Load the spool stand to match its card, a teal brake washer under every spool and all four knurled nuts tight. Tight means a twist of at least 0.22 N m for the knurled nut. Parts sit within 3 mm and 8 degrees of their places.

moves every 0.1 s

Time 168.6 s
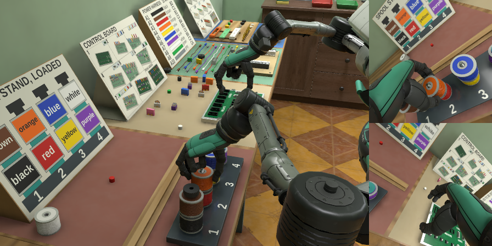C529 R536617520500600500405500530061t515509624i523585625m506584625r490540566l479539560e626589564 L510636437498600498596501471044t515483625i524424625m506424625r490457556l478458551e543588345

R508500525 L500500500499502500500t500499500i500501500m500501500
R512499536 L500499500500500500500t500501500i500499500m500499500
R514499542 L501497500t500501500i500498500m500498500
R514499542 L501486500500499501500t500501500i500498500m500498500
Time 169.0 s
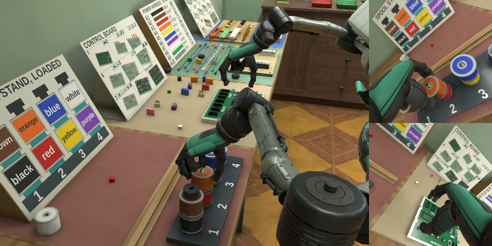C529 R542617536500600500405500531061t515509624i523585625m506584625r490540566l479539560e638591565 L510635437498600498596501471049t516485625i524422625m506422625r490457556l478458551e543588345

R512500536 L498474499500499501500t500502500i500498500m500498500
R507500521 L488469492500498500500t500506500i500493500m500493500r500501502l500501502
R502499507 L475471483t500511500i500488500m500489500r500501504l500501503
R500499500 L464481475500498499500r500503505l500501503
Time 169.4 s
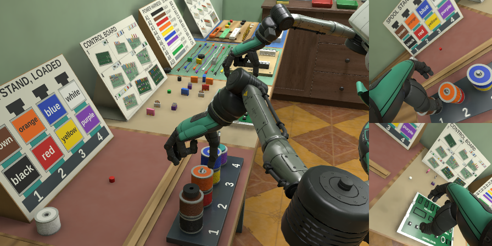C529 R544617543500600500405500531061t515509624i523585625m506584625r490540566l479539560e645592565 L503623432498600498596502473066t515494625i524412626m506413626r490458559l478459553e544585343

L458491471500497500500r500501506l501502505
L455496469500497500500r500500504l501501503e508502489
L455495470500498500500r500499503l500500503e505500494
L456495469500498501500r500500502l500500502e503500497
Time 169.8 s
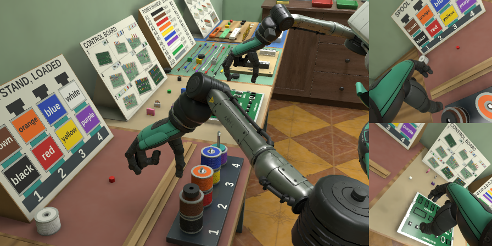C529 R544617543500600500405500531061t515509624i523585625m506584625r490540566l479539560e645592565 L483620419499600497597500477072t515497625i524410625m506410625r490459564l478460557e547586339

L456495469500497501500
L456496469500497501500r500501501
L455497470500497501500r500501501l501500501
L455496470500497501500
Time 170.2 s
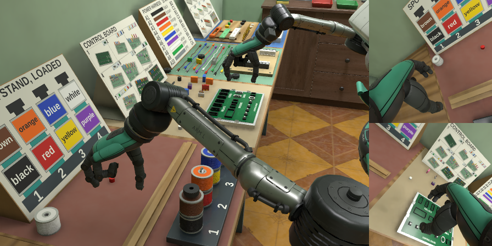C529 R544617543500600500405500531061t515509624i523585625m506584625r490540566l479539560e645592565 L464619406499600497598500481072t515497625i524409625m506410625r490460566l479460559e546586340

L455496470l500501501
L456496470500498501500
L456496470500497501500e487496518
L460496473500497501500e487495520
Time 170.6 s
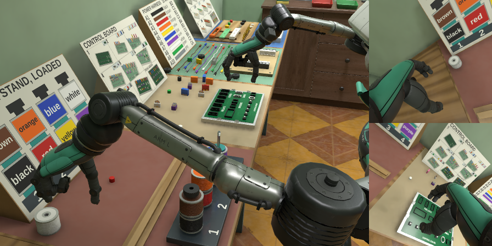C529 R544617543500600500405500531061t515509624i523585625m506584625r490540566l479539560e645592565 L445617393500600498599500484072t515497625i524409625m506410625r490460566l478461560e542586346

L466497477500498501500e488496520
L481498487e493499512
L494500496
hold
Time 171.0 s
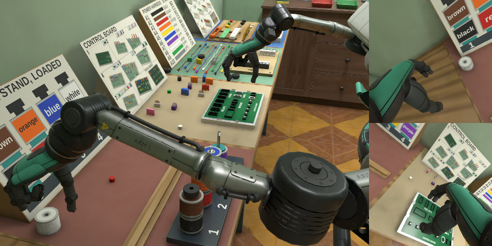C529 R544617543500600500405500531061t515509624i523585625m506584625r490540566l479539560e645592565 L438616388499600498599500485072t515497625i524409625m506410625r490460566l478461560e538585352

hold
hold
hold
hold
R500501499
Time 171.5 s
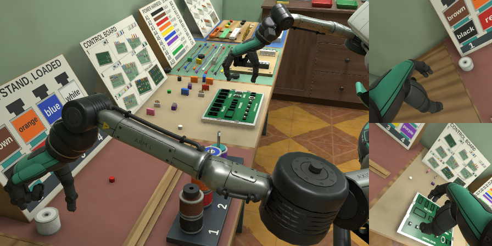C529 R544617543500600500405500531061t515509624i523585625m506584625r490540566l479539560e645592565 L438616388499600498599501485072t515497625i524409625m506410625r490460566l478461560e539585352

hold
R500500500
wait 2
B502501495
B508504481
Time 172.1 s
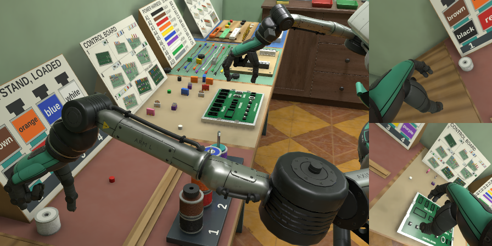C529 R544617543500600500405500531061t515509624i523585625m506584625r490540566l479539560e645592565 L438616389499600498599501485072t515497625i524409625m506410625r490460566l478461560e538585352

B516507464
B521508454
B521508455
B515507466
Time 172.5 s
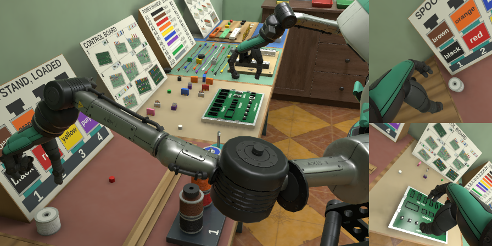C529 R549618554500600500409500542061t515509624i523585625m506584625r490540566l479539560e652592562 L425617414499600498596500473072t515497625i524409625m506410625r490460566l478461560e520585365

B507503483
hold
hold
hold
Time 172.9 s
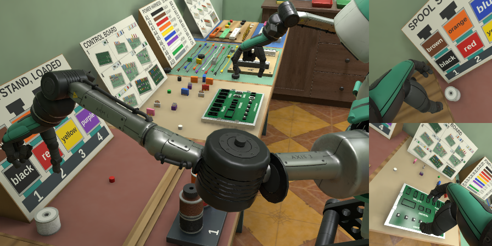C529 R552617556500600500411500545061t515509624i523585625m506584625r490540566l479539560e655592562 L423616419498600498595501470072t515497625i524409625m506410625r490460566l478461560e517585368

hold
hold
hold
hold
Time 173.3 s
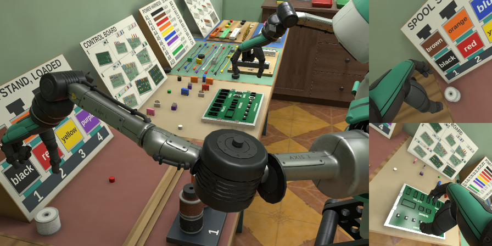C529 R551617556500600500411500545061t515509624i523585625m506584625r490540566l479539560e654592562 L423616420499600498595501470072t515497625i524409625m506410625r490460566l478461560e516585368

hold
hold
L500510500
L500521499
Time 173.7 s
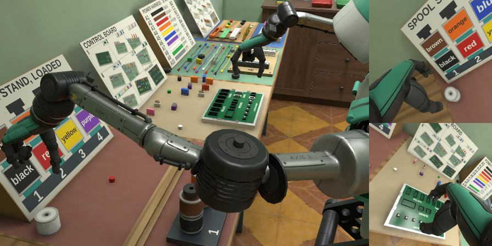C529 R551617556500600500411500545061t515509624i523585625m506584625r490540566l479539560e654592562 L423618420499600498595501470072t515497625i524409625m506410625r490460566l478461560e517586367

L500531499
L499536500
L499537499
L500532499500499500500
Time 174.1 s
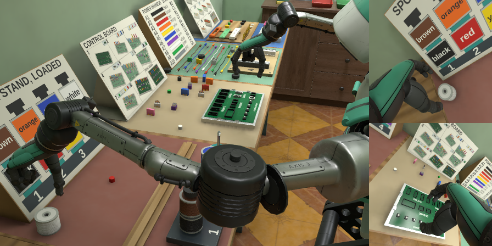C529 R551617556500600500411500545061t515509624i523585625m506584625r490540566l479539560e654592562 L422633419499600498595501470072t515497625i524409625m506410625r490460566l478461560e517591366

L500518500
L500505500
hold
hold
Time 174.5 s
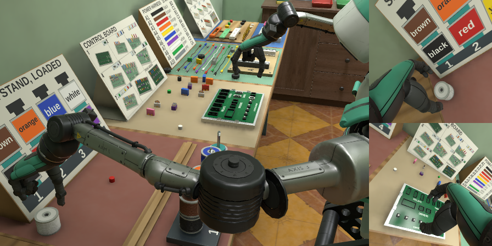C529 R551617556500600500411500545061t515509624i523585625m506584625r490540566l479539560e654592562 L422637419499600498596501471072t515497625i524409625m506410625r490460566l478461560e517593366

L501511500t500498500i499503500m500503500
L501523500t500496500i499505500m500505500e500505499
L500529500i500505500m500505500e500506500
L500528500t499496500i500505500m500505500
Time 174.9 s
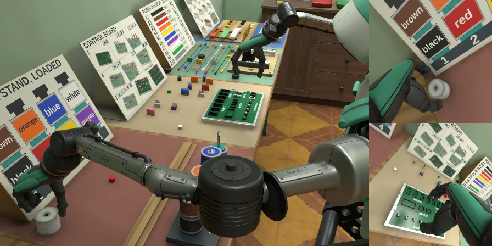C529 R551617556500600500411500545061t515509624i523585625m506584625r490540566l479539560e654592562 L422647419499600498596501471064t516494625i524415625m506415625r490460566l478461560e517595365

L500523500t499496500i500505500m500505500
L500515500t500496500i500505500m500505500
L501506500t500496500i500505500m500505500
L501502500t500496500i500505500m500505500
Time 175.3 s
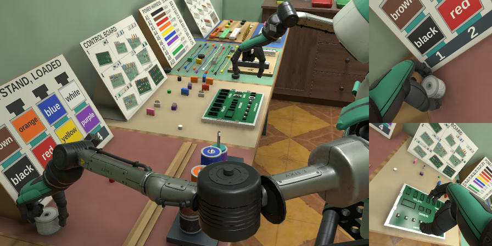C529 R551617556500600500411500545061t515509624i523585625m506584625r490540566l479539560e654592562 L422652419499600498596501471053t515489625i524421625m506421626r490460566l478461560e517597366

Lt500496500i500505500m500505500
Lt500496500i500505500m500505500
L500499500t500496500i500505500m500499500
Lt500500499i500501500m500501500
Lt500495500i500502500m500503499
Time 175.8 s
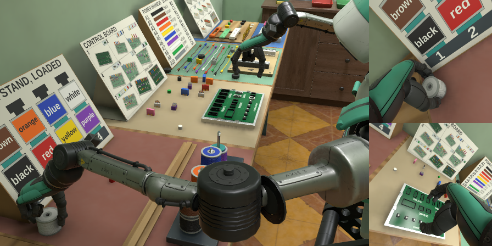C529 R551617556500600500411500545061t515509624i523585625m506584625r490540566l479539560e654592562 L422653419499600498596501471047t515487624i524425626m506424626r490460566l478461560e517597366

L500497500t501489499i499504499m500506498r500500497l501499498
L500486500t501486499i499506499m500507498
L502474501r500500497l501499497
L512467507t501486498i500508499m500508499r500500497
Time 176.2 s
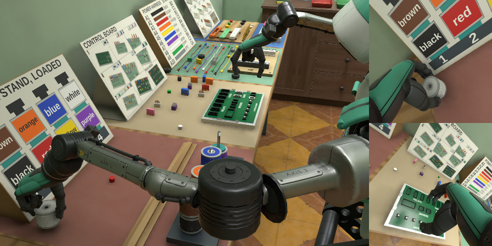C529 R551617556500600500411500545061t515509624i523585625m506584625r490540566l479539560e654592562 L423646420499600498596501471044t515485625i523426625m506426625r490460563l479460557e517596365

L523466514r500500497l500500498
L534473521r500500497l500500498
L541482525e507489487
L545487527m500507498r500499497l500499498
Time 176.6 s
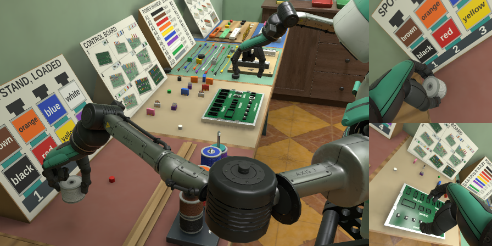C529 R551617556500600500411500545061t515509624i523585625m506584625r490540566l479539560e654592562 L438636429498600498596502471044t515485625i524426626m506426626r490460560l479460554e519591360

L545487528
L546489528500501499500l500499498
L545488528r499499498l500499498
L545488528
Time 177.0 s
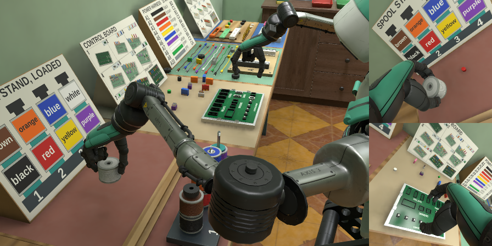C529 R551617556500600500411500545061t515509624i523585625m506584625r490540566l479539560e654592562 L457631440497600498596502471044t515485625i524426626m506426626r490459557l478458552e521590357

L546487528e497492507
L546488528r500498499l500500499e496491509
L545488528e495490512
L545488528
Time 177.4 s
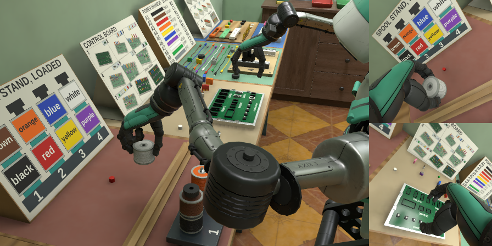C529 R551617556500600500411500545061t515509624i523585625m506584625r490540566l479539560e654592562 L476626452497600498596502471044t515485625i524426626m506426626r490457556l478458551e519586361

L545487528
L546488528
L545488528
L545489527e493488529
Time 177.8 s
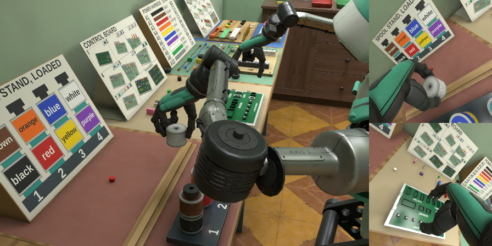C529 R551617556500600500411500545061t515509624i523585625m506584625r490540566l479539560e654592562 L496621464497600498596502471044t515485625i524426626m506426626r490457556l478458551e516583370

L545490528e494486532
L546493528e495488536
L545496527e497489538
L541498525500500500500e499490538
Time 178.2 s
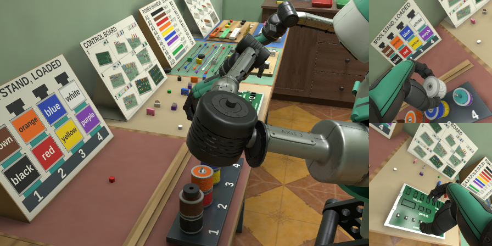C529 R551617556500600500411500545061t515509624i523585625m506584625r490540566l479539560e654592562 L515619476497600498596502471044t515485625i524426626m506426626r490457556l478458551e514577385

L534498521e500492531
L520499512
L507498504
hold
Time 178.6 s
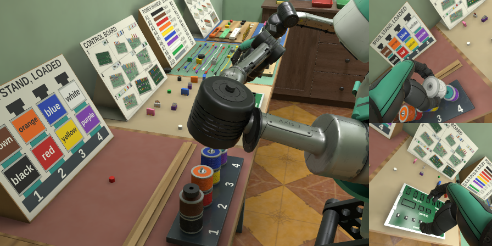C529 R551617556500600500411500545061t515509624i523585625m506584625r490540566l479539560e654592562 L523618480497600498596502471044t515485625i524426626m506426626r490457556l478458551e514575394

hold
L498505499
L498511499
L499511500
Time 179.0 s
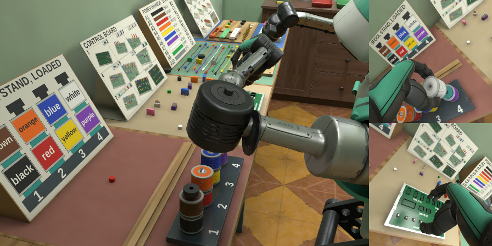C529 R551617556500600500411500545061t515509624i523585625m506584625r490540566l479539560e654592562 L522621480497600498596502471044t515485625i524426626m506426626r490457556l478458551e514576394

L499507500
L500505500
L500505499
L501505500
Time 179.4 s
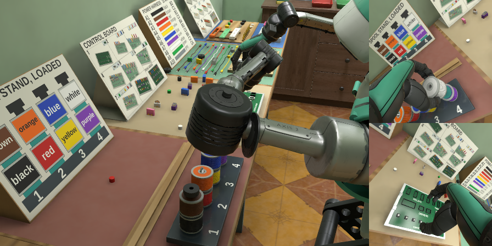C529 R551617556500600500411500545061t515509624i523585625m506584625r490540566l479539560e654592562 L522624480497600498596502471044t515485625i524426626m506426626r490457556l478458551e514578394

L500508500
L500520500
L500529500
L501525499e499507502
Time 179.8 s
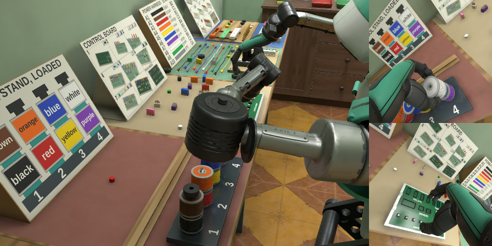C529 R551617556500600500411500545061t515509624i523585625m506584625r490540566l479539560e654592562 L522633480498600498596502471044t515485625i524426626m506426626r490457556l478458551e513582394

L501514499e500503502
L500505500
hold
hold
hold
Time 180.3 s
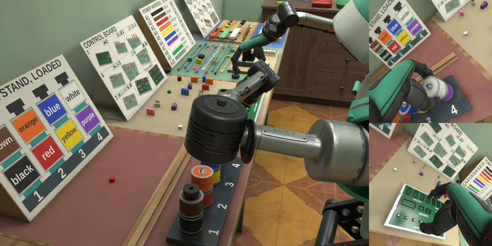C529 R551617556500600500411500545061t515509624i523585625m506584625r490540566l479539560e654592562 L522636480497600498596502471044t515485624i524426626m506426626r490457556l478458551e513583395

L500499500500501500500t501493499i499504499m500503499
Lt499500500i500501500m500501500
Lt500501500i500499500m500499500
L501497500500499500500t500501500i500498500m500498500
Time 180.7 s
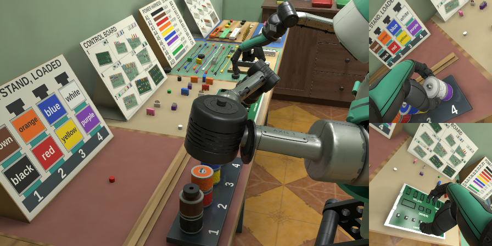C529 R551617556500600500411500545061t515509624i523585625m506584625r490540566l479539560e654592562 L522636480497600498595502470047t515488625i524425626m506425626r490457556l478458551e513583394

L501486500t500501500i500497500m500497500
L498475499t500502500i500497500m500497500
L487469496t500507500i500491500m500491500r500501504l500501503
L474470493500499500500t500505500
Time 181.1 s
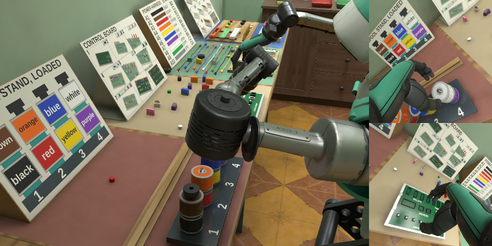C529 R552617556500600500411500545061t515509624i523585625m506584625r490540566l479539560e654592562 L518625479497600498596502471058t515492625i524418626m506418626r490458558l478459552e513580393

L461480490t500502500r500502507l501502506e502495478
L452490488t500499500l501501503e502499476
L449494486r500499503l500500503
L449496486500499500500t500499500r500500502l500500502
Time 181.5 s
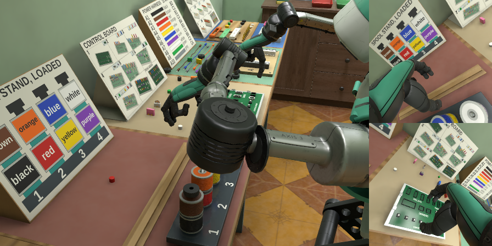C529 R551618556500600500411500545061t515509624i523585625m506584625r490540566l479539560e654592562 L498620474498600498596501472062t515492625i524415626m506415626r490459563l478460557e514579383

L449495487r500500502
L449495487r500501502
L449495486l501500501e501503491
L449496486501499501500e501501494
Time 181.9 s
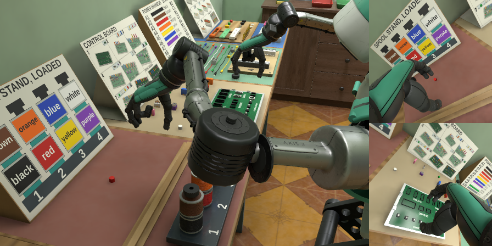C529 R551617556500600500411500545061t515509624i523585625m506584625r490540566l479539560e654592562 L476618468499600498596501472061t515492625i524415626m506415626r490459565l479460559e514581378

L449495487e500501499
L450495488l500501501e499500504
L455496489500499500500
L462496490
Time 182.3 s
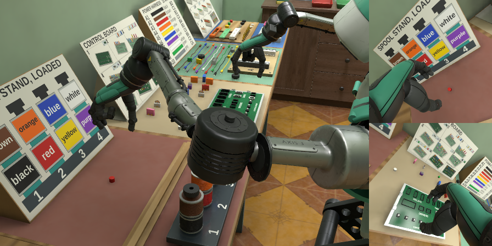C529 R551617556500600500411500545061t515509624i523585625m506584625r490540566l479539560e655592562 L455617463499600498597500474061t515492625i524415626m506415626r490460566l479461560e514581379

L478498494
L493499499
hold
hold
